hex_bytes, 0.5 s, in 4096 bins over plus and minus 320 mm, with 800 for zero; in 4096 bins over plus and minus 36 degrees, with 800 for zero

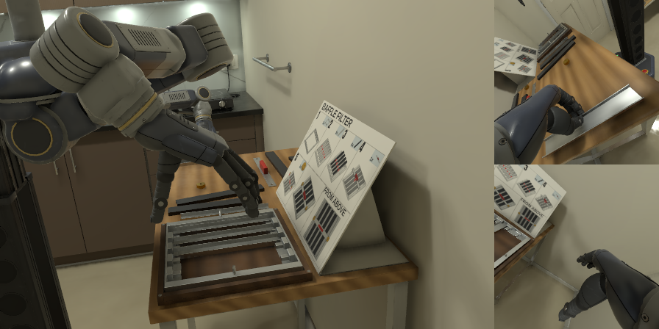R -73 233 491, 0 100 0, 99 0 17, 96, tips 15 -12 123, 21 106 124, 4 106 125, -13 107 122, -28 104 102. L -192 494 1453, 0 100 0, -16 0 99, 0, tips 15 -41 124, 23 -53 126, 6 -53 125, -10 -41 62, -21 -40 56. Base. Camera 1370, -2 34 94, 100 7 0

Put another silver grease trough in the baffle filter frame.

8008008008008008000008008008008008008008008008008008008008008008007FD8027D7800800800FF08008008008008008008008008008017FD7EC7FC7F97EB800800800
